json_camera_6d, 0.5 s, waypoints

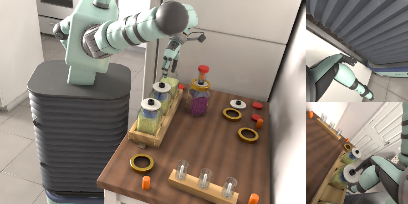R 60 -108 1119, -8 83 55, -56 42 -72, 26, tips 13 13 104, 13 66 105, 5 37 61. L -284 7 1788, -8 83 55, -68 -44 58, 81, tips 13 10 103, 18 -89 104, 3 -89 105. Base. Camera 1521, 8 -83 -55
{"right": {"position": [0.060, -0.108, 1.119], "rotation": [0.825, 0.365, -0.431, -0.559, 0.417, -0.717], "gripper": 0.026, "thumb": [0.013, 0.013, 0.104], "index": [0.013, 0.066, 0.105], "middle": [0.005, 0.037, 0.061]}, "left": {"position": [-0.284, 0.007, 1.788], "rotation": [-0.727, 0.328, -0.603, -0.682, -0.444, 0.581], "gripper": 0.081, "thumb": [0.013, 0.010, 0.103], "index": [0.018, -0.089, 0.104], "middle": [0.003, -0.089, 0.105]}, "base": [0.000, 0.000, 0.000]}

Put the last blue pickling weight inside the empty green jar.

{"right": {"position": [0.110, -0.133, 1.163], "rotation": [0.997, 0.045, 0.066, 0.030, 0.551, -0.834], "gripper": 0.026, "thumb": [0.013, 0.012, 0.105], "index": [0.013, 0.066, 0.105], "middle": [0.006, 0.037, 0.062]}, "left": {"position": [-0.284, 0.007, 1.787], "rotation": [-0.727, 0.330, -0.602, -0.682, -0.445, 0.581], "gripper": 0.081, "thumb": [0.013, 0.010, 0.103], "index": [0.018, -0.089, 0.104], "middle": [0.003, -0.089, 0.105]}, "base": [0.000, 0.000, 0.000]}
